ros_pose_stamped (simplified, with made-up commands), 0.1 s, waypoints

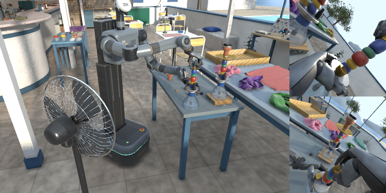R 647 72 1020, -6 5 -100, 73 68 -1, 22, tips 17 29 122, 25 68 124, 6 68 123, -14 43 57. L 644 76 849, 22 -97 -9, -97 -23 12, 80, tips 16 0 125, 29 -104 124, 6 -89 125, -17 -96 121. Base. Camera 1142 -1258 1492, -51 73 -45, 83 56 -1
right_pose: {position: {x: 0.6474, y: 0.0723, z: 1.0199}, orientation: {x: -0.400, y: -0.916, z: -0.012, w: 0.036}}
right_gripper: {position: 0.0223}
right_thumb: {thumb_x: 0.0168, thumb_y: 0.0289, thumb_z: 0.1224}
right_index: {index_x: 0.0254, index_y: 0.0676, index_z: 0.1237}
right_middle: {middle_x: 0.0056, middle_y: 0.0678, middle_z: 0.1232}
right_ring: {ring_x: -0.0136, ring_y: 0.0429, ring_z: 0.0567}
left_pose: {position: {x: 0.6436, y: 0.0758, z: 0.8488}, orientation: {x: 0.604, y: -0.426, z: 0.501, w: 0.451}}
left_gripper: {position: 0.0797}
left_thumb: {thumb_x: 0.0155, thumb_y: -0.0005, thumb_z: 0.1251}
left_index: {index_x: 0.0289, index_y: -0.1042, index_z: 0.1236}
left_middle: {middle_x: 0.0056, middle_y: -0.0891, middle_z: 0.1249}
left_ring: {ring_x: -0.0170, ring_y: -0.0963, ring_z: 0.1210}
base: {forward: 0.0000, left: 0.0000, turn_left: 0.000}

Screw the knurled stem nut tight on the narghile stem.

right_pose: {position: {x: 0.6455, y: 0.0772, z: 1.0206}, orientation: {x: -0.369, y: -0.929, z: -0.012, w: 0.038}}
right_gripper: {position: 0.0079}
right_thumb: {thumb_x: 0.0238, thumb_y: 0.0649, thumb_z: 0.1054}
right_index: {index_x: 0.0235, index_y: 0.0489, index_z: 0.1173}
right_middle: {middle_x: 0.0056, middle_y: 0.0520, middle_z: 0.1166}
right_ring: {ring_x: -0.0135, ring_y: 0.0430, ring_z: 0.0567}
left_pose: {position: {x: 0.6417, y: 0.0793, z: 0.8487}, orientation: {x: 0.615, y: -0.405, z: 0.519, w: 0.434}}
left_gripper: {position: 0.0656}
left_thumb: {thumb_x: 0.0199, thumb_y: -0.0386, thumb_z: 0.1240}
left_index: {index_x: 0.0259, index_y: -0.0712, index_z: 0.1276}
left_middle: {middle_x: 0.0056, middle_y: -0.0889, middle_z: 0.1248}
left_ring: {ring_x: -0.0166, ring_y: -0.0961, ring_z: 0.1211}
base: {forward: 0.0000, left: 0.0000, turn_left: 0.001}
